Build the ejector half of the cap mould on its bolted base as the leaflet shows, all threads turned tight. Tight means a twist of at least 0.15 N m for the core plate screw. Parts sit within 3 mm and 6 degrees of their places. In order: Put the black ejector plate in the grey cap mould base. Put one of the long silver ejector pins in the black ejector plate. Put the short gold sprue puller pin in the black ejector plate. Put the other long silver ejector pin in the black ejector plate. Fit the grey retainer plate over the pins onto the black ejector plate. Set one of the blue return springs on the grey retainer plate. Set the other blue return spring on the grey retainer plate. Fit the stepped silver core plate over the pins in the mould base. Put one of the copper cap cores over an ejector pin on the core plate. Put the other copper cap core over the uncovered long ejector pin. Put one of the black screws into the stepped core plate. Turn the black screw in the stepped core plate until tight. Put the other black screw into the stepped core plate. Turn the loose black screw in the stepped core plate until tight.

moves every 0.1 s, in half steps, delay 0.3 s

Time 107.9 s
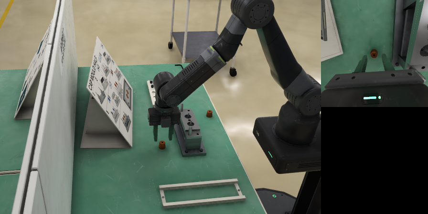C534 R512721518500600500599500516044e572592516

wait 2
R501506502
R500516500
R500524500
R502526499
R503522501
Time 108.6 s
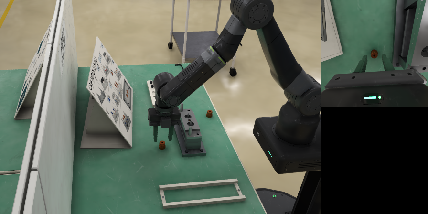C534 R512722518500600500599500516044e572592516

R501514502501500502500
R503506501
hold
hold
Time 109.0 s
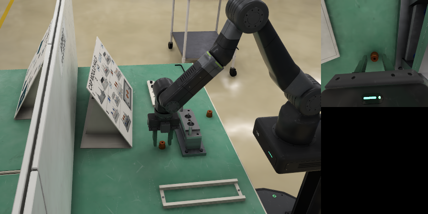C534 R512727518500600500599500516044e569595515

R500498500500500500460
R500498500500500500460
R503500501500500500460
R503500501
R503498501500500500477
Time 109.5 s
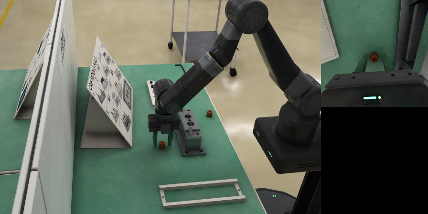C534 R512728518500600500599500516044e568595515

R500498500
hold
hold
hold
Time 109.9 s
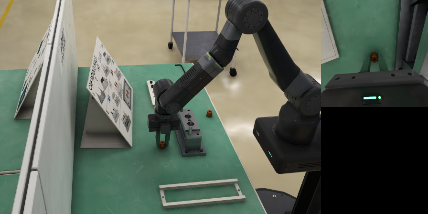C534 R512728518500600500599500516022e568595515

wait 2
R504484500
R508464503
R521442508
R535426515
R549418522
